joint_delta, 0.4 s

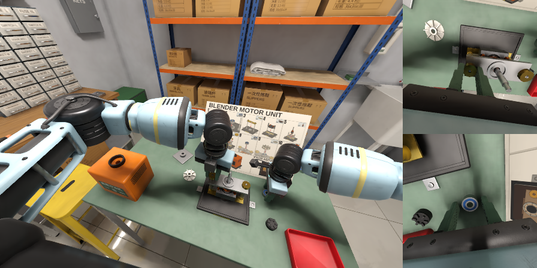R joints 112 37 -108 99 84 -71 -21, 497 -189 820, 0 -1 -100, 99 -10 0, 46. L joints 118 18 -97 100 92 -84 69, 459 33 932, -1 0 -100, -20 -98 0, 24. Torso joints 425. Base. Head 12 40. Camera 187 17 1344, 75 15 -64, 20 -98 0

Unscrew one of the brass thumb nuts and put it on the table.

R502501501501500499500500 L514501487502509514999490 T499 B500500500
